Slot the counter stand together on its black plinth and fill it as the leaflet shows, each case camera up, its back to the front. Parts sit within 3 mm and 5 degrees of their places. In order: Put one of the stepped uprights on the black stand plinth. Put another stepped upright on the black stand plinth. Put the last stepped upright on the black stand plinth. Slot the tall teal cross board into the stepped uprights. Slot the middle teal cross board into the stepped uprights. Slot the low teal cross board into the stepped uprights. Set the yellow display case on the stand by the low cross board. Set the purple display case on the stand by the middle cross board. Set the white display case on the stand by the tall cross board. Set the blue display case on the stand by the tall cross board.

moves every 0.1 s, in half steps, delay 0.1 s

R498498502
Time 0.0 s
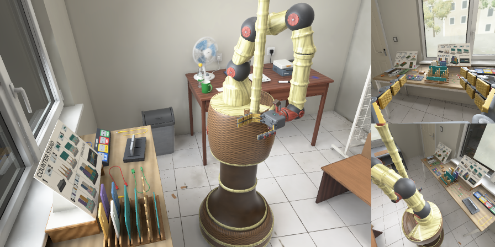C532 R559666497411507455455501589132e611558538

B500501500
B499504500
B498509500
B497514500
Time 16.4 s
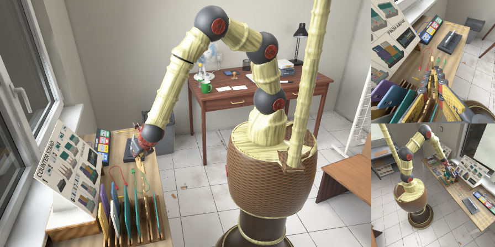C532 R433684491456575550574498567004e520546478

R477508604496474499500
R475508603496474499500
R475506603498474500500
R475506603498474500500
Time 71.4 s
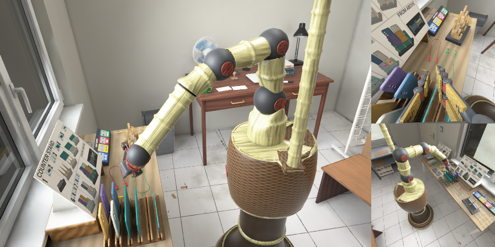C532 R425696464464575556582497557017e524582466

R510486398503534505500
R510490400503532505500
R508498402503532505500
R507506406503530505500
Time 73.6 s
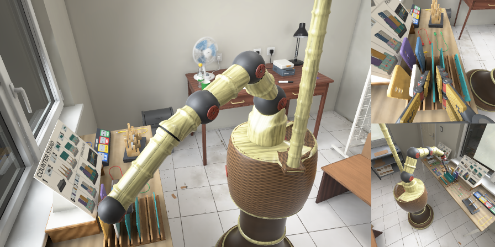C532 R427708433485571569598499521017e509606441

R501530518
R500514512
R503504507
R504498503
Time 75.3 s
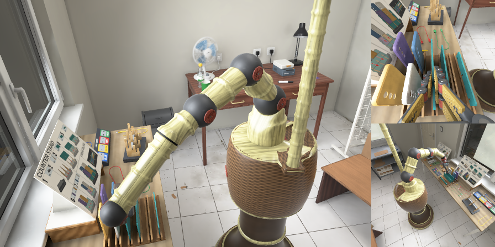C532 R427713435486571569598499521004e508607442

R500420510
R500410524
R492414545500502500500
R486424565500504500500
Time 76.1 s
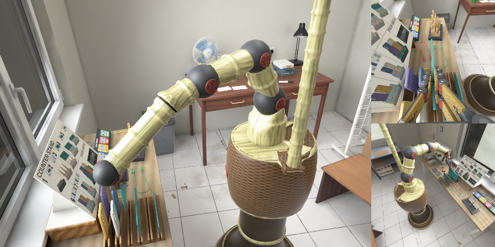C532 R422686456487571569598500518004e510585456

R480474598502504500500
R482478598502504500500
R482478598500504500500
R482480598500504502500
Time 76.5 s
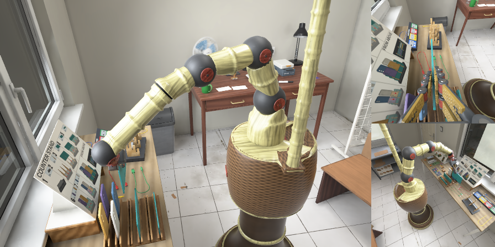C532 R418681476489571570599500515004e509580467

R480478598502504502500
R480480598502504500500
R480478598500504500500
R480480598500504500500
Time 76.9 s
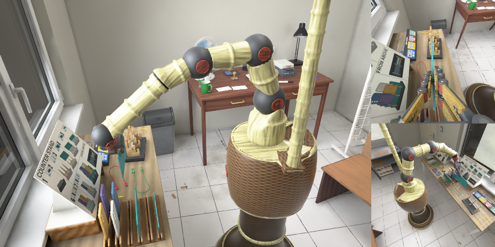C532 R413678497491571570599500512004e507577476

R482480596502504502500
R481480590502504502500
R486482575
R490486557502502500500
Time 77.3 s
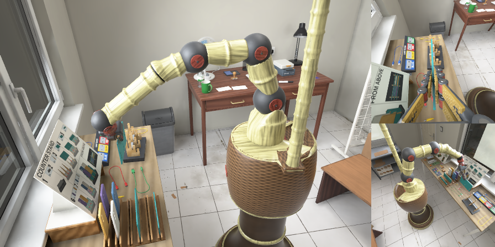C532 R408674517493571570600500509004e505576485

R495490536502502500500
R496492520
R501494508
hold
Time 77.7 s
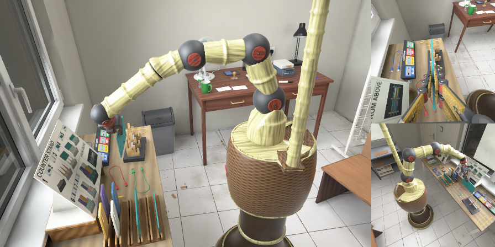C532 R407673524494570571600500508004e504576487

R504496503
hold
R501496508
R499496528
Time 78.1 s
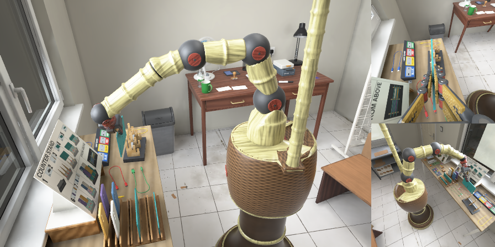C532 R407673524494570571600500508004e504576487

R498498557
R497498583
R494498599
R493498604
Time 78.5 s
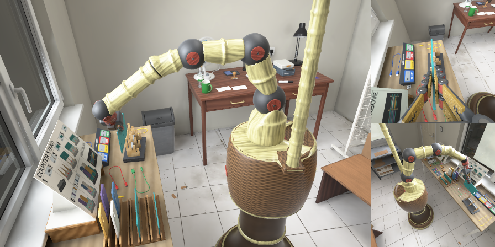C532 R406673537494570571600500508004e503576494

R493498602
R494496601500500502500
R493496596
R496500579
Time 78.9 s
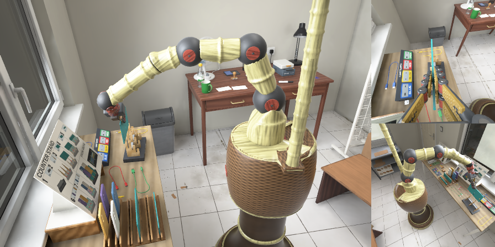C532 R404673559494571570600501508004e501577504

R498506555
R499506528
R502508511
hold
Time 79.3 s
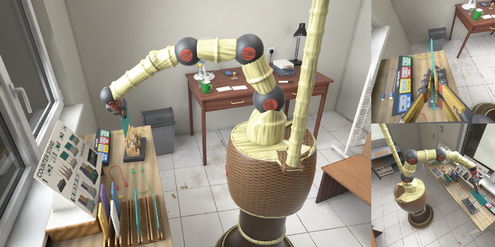C532 R403675570494571571600501508004e500579508

hold
hold
hold
hold
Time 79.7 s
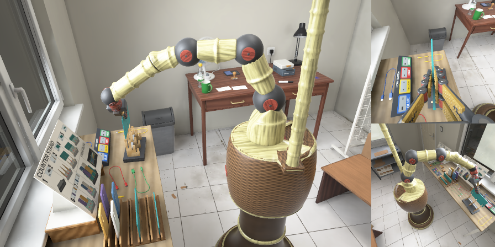C532 R403676570494570571600501508004e500579508

hold
R502496498
R503496496
hold
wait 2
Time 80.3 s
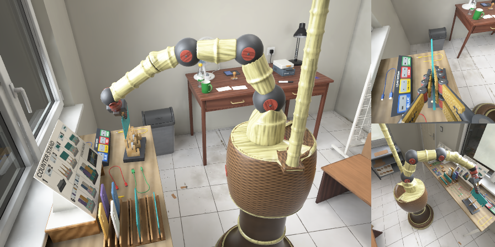C532 R403676569494570571600501508004e500579508

R504508503
R504520503500498500500
R504530503
R502532500500500500500
R502536498
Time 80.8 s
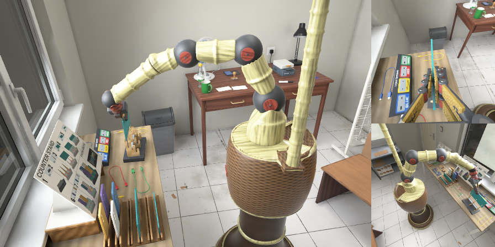C532 R403681570494571570600501509004e498582508

R502534498
R504534499
R504532501
R504524501
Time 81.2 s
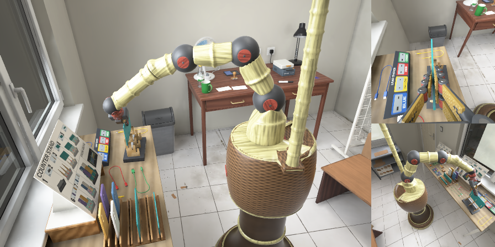C532 R403690570494571571600500508004e496586508

R504516499
R502504498
hold
hold
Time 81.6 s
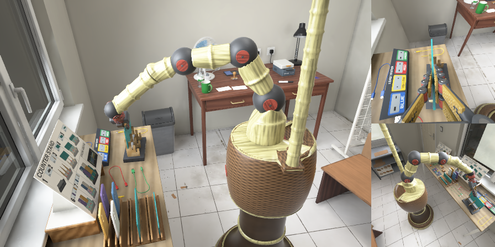C532 R403693570494571571600500508004e496588508

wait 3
R502498500
R502500500
R504504501
R504506499
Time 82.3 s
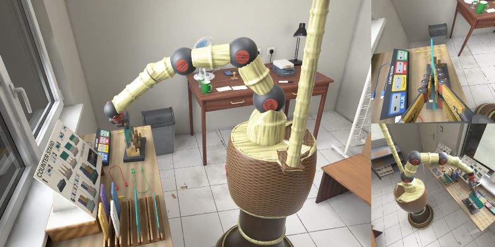C532 R403693570494571570600501508004e495588509

R504508499
R502496500
hold
hold
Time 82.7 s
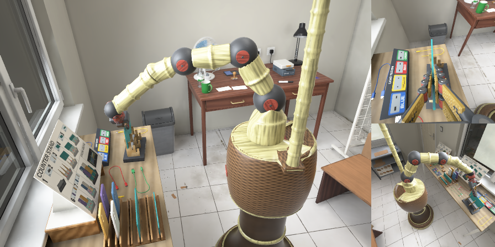C532 R403693570494571570600500508004e495588509

hold
hold
hold
R504494499
R504490499
